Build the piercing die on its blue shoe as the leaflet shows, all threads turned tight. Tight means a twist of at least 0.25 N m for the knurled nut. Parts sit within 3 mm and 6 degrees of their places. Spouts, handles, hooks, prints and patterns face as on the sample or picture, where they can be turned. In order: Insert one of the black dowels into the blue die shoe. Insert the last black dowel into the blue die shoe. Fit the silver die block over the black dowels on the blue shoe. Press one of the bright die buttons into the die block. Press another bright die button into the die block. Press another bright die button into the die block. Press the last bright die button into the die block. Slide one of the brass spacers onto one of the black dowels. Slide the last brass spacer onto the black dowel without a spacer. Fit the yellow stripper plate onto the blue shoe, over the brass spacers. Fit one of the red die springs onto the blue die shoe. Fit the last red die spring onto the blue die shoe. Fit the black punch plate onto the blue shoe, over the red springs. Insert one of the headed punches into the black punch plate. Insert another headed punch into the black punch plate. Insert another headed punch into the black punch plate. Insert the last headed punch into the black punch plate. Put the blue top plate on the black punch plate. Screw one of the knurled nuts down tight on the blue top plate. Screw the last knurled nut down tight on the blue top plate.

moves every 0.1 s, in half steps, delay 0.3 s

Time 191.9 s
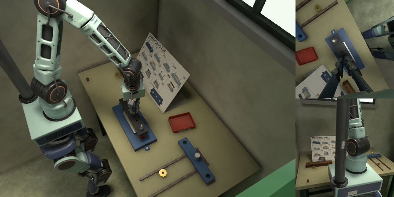C553 R487729407500600500402500479012e428596423

R500508500
R498518499
R500530500
R500536500
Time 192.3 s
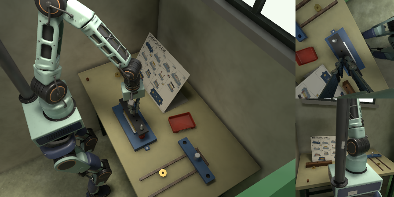C553 R487729407500600500402500479012e429596423

R500534500
R498530499
R500522500
R500516500
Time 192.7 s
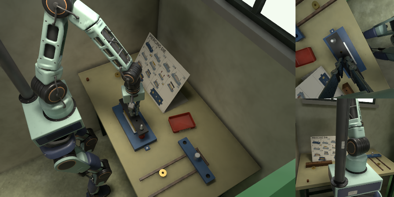C553 R487736407499600500402499479012e434599425

R500512500
R500508500
hold
hold
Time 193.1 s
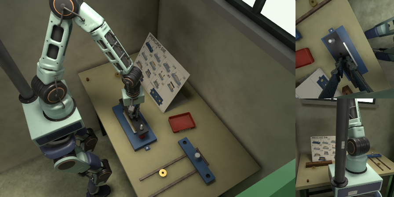C553 R487739407500600500402500479012e437600426

R500504500
R500500500502500501510
hold
hold
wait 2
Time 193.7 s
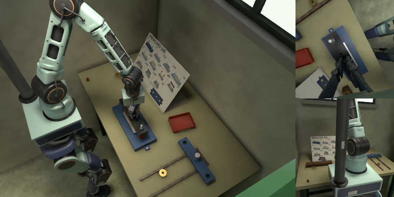C553 R487740407499600501402499479018e437600426

hold
R499488502
R501476506
R507466522e471490506
R513464541498498499503e468494514
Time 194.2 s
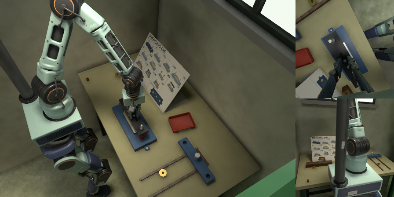C553 R487739407499600501402499479022e436600426

R517472566e475498522
R520484583500500500500e485506531
R518494593e492512539
R514502595e496514541
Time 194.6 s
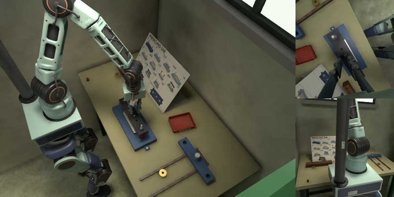C553 R489732414500600500402500479025e430598428

R507506598e496516544
R502510597
R495512597
R489514595
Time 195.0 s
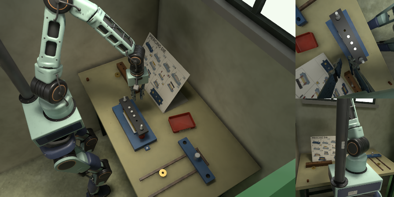C553 R493731434500600500402500479025e429601437

R483516593
R482518592e484522543
R477520589e482524546
R471524587
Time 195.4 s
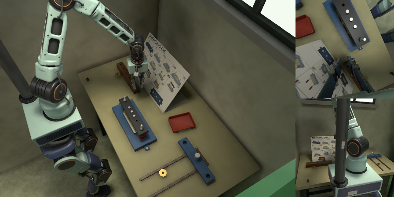C553 R491734455500600500402500479025e427605446

R473526569
R480526552
R487526532
R492524519
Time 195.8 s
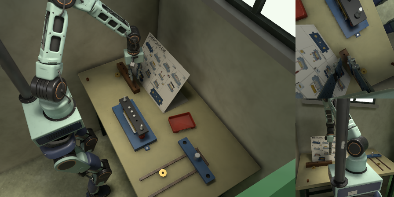C553 R485739474500600500402500479025e423610456

R497518505
R500510500
R501506498
R500504500
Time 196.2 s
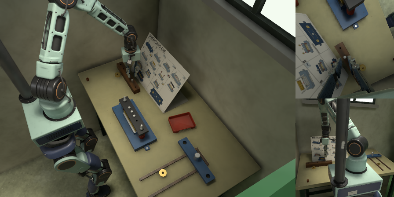C553 R482744481500600500402500479025e423613459

hold
hold
R500512500
R500522500
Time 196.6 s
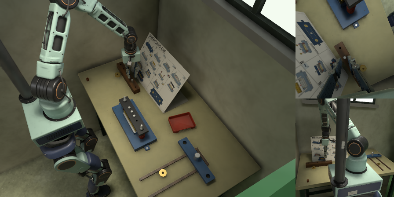C553 R483746480500600500402500479025e424614459

R500528500
R501526498
R501522498e505516513
R500514500e499512512
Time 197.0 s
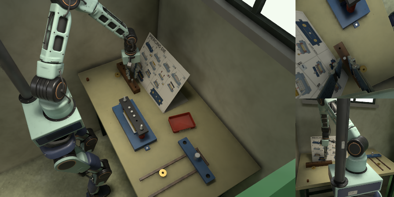C553 R483749481500600500402500479025e425616461

R499508502e501506506
R500504500e503502502
Re503502500
hold
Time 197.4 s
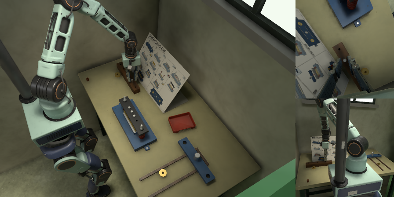C553 R483753480500600500402500479025e426618463

hold
R500500500500500500475
hold
hold
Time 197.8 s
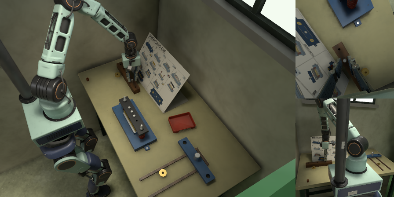C553 R483753480500600500402500479025e426618463

hold
hold
hold
hold
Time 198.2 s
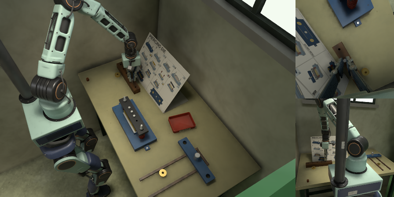C553 R483753480500600500402500479012e426618463

hold
R500486500
R500472500
R500454500
R502438494
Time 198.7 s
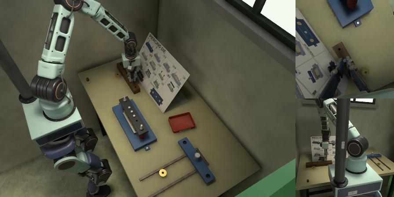C553 R483753480500600500402500479012e426617462

R503424475
R505420452
R507434431e482458448
R508448415
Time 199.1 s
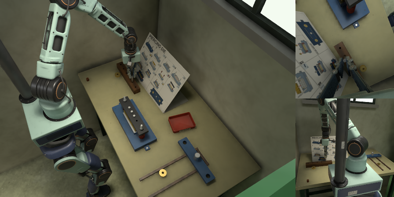C553 R483741479500600500402500479012e422610455

R508462408
R510468402
R510476399
R509480401
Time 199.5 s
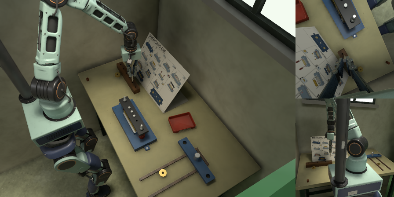C553 R484728464500600501402500479012e419601442

R510482399e500486458
R510482399
R510484402
R511486398
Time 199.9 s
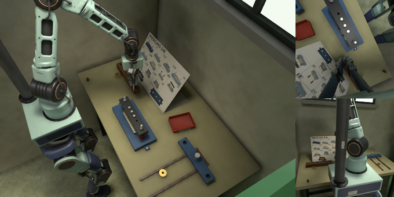C553 R487722442500600501402500479012e420596430

R511490398
R510494402
R507500417
R506508433
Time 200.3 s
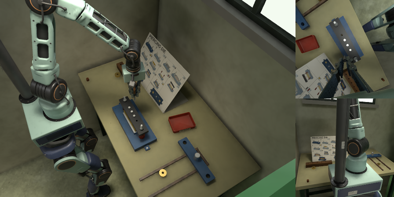C553 R489719419500600501402500479012e421594421

R504516459e522508513
R503520478
R501518491
R501512498
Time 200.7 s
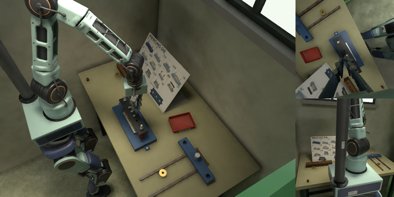C553 R490720402499600501402500479012e426594419

R500508500
hold
hold
hold
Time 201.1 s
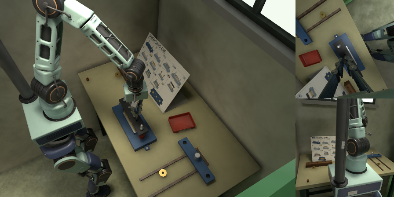C553 R491723400500600500402500479012e428596421

R499506502
R499514502
R500516500
R500514500
R500510500
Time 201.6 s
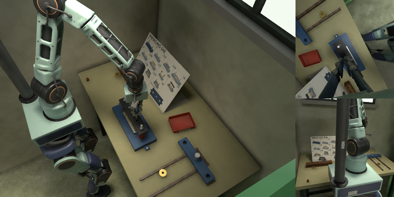C553 R491725401500600501402500479012e429596422

R500508500
R500510500
R500510500
R500506500
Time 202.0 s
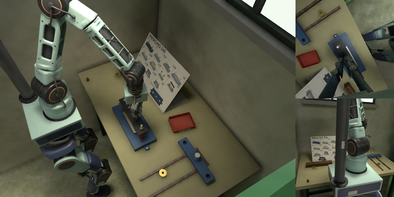C553 R491727401500600500402500479012e431597423

hold
hold
R500510500
R500518500
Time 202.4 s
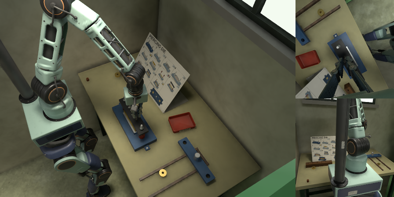C553 R491729401500600501402500479012e432597423

R500528500
R500534500
R500534500
R500530500
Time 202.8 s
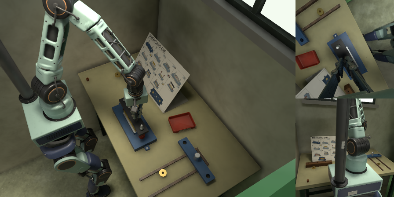C553 R491732401500600500402500479012e435599424

R500522500
R500516500
R500510500
R500508500
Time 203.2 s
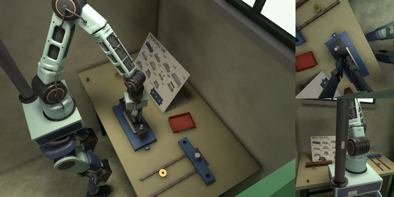C553 R491739401500600500402500479012e440601425

hold
hold
R500504500
R500500500500500500510
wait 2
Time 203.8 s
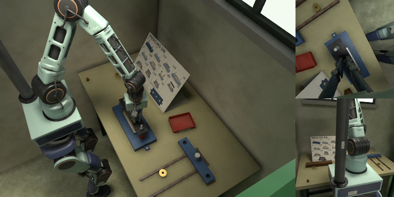C553 R491740401500600500402500479012e441602425

hold
hold
hold
R500488500
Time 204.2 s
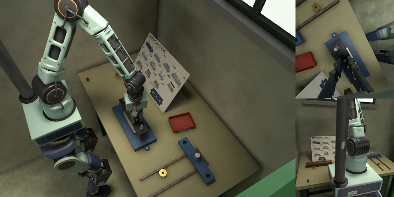C553 R491740401500600501402500479022e441602425

R503472500500502500500e480492503
R509454494500504500500
R521446488500508500518
R542448476500518500500
R565452463499526502500
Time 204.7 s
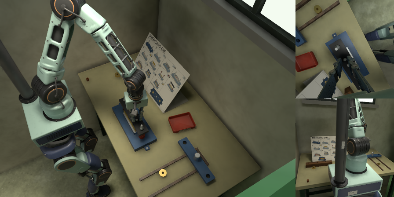C553 R492734400500600500402500480022e437600425

R577474454499532502500
R586492448500536500500e576544514
R585508449500536500500e584554510
R585514452500534500500e583556500
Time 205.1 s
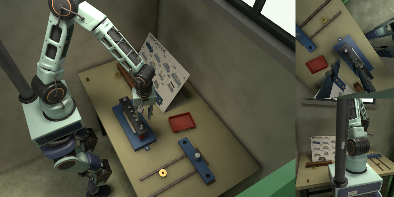C553 R504724393499600500400499498040e442602425

R587520449500534497500e582560492
R585522449500534497500
R583522451498536499500
R583522451500534497500
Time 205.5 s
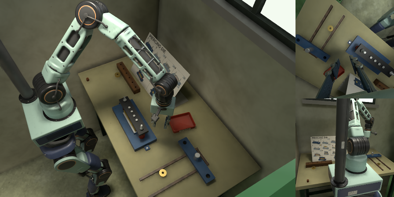C553 R524726382499600501403499525040e461615426

R586524451500534497500
R585526449500534497500
R583528451500534497500e555580450
R582532453500534497500e549586444
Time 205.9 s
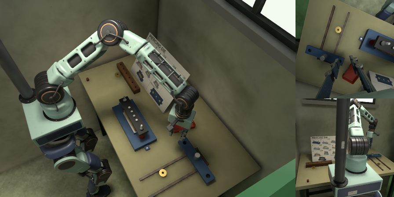C553 R542731371499600500413499550040e476630418

R568534460500528497500e538576446
R551532470500522497500
R533528481500512497500
R517526490500506497500
